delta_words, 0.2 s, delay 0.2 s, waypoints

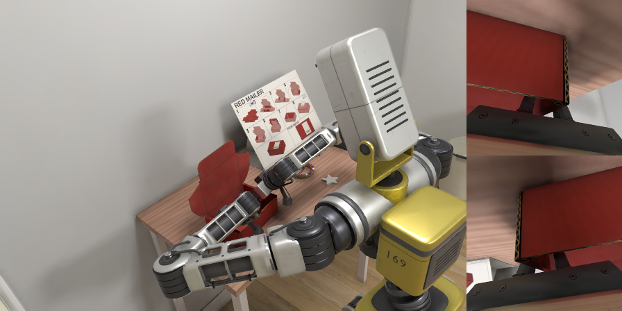R -23 810 1006, -50 77 40, -61 1 -79, 28. L -147 811 850, -49 78 38, -62 -1 -78, 29. Base. Camera 843, -7 53 85, 99 12 0

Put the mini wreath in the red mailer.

R down 1 away 1 tipaway 1 L down 1 away 1 tipleft 1 B500500500
